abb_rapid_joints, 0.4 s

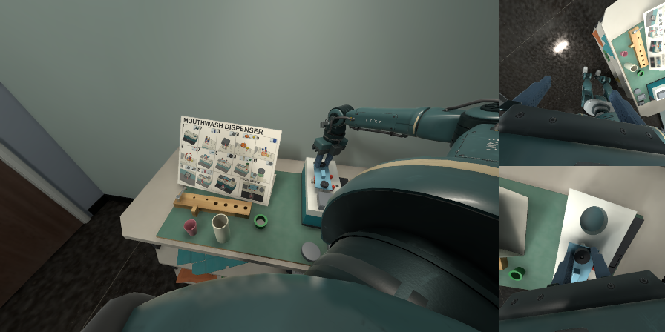R joints 21 93 -39 87 -86 72 -167, 346 -585 170, 0 0 -100, -32 -95 0, 33. L joints -16 146 43 76 142 -110 26, 392 278 620, 0 0 -100, 0 -100 0, 110. Torso joints 484. Base. Head -35 42. Camera 98 -48 619, 61 -43 -67, -57 -82 0
T_ROB_R: MoveAbsJ [20.8,93.3,-39.0,87.1,-85.7,71.8,-166.6], vmax, fine, tool0;
T_ROB_R: g_MoveTo 33.3;
T_ROB_L: MoveAbsJ [-16.4,146.4,42.9,75.9,141.8,-110.1,26.2], vmax, fine, tool0;
T_ROB_L: g_MoveTo 110.0;
Set_torso [484.0];
Set_base [0.0,0.0,0.0];
Set_head [-35.0,42.0];

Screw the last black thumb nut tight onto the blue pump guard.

T_ROB_R: MoveAbsJ [20.7,93.4,-38.9,87.1,-85.7,71.8,-159.9], vmax, fine, tool0;
T_ROB_R: g_MoveTo 22.3;
Set_base [0.1,0.0,0.0];
Set_head [-34.9,42.0];
